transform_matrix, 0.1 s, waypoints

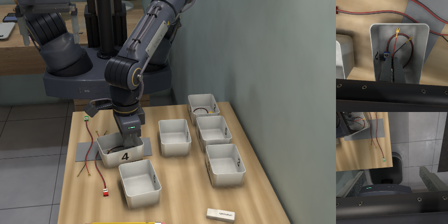R 435 -120 292, 0 0 -100, 0 -100 0, 110. L 566 51 30, 0 -1 -100, -98 -20 0, 3. Camera 1345 49 659, -82 11 -55, 13 99 1
right matrix: 1.000 -0.001 -0.002 0.435 -0.001 -1.000 0.000 -0.120 -0.002 0.000 -1.000 0.292; gripper: 0.110
left matrix: 0.198 -0.980 0.000 0.566 -0.980 -0.198 -0.005 0.051 0.005 0.001 -1.000 0.030; gripper: 0.003

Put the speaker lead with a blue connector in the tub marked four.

right matrix: 1.000 -0.001 -0.001 0.435 -0.001 -1.000 0.000 -0.120 -0.001 0.000 -1.000 0.292
left matrix: 0.206 -0.979 -0.003 0.567 -0.979 -0.206 -0.004 0.051 0.004 0.004 -1.000 0.031; gripper: 0.013
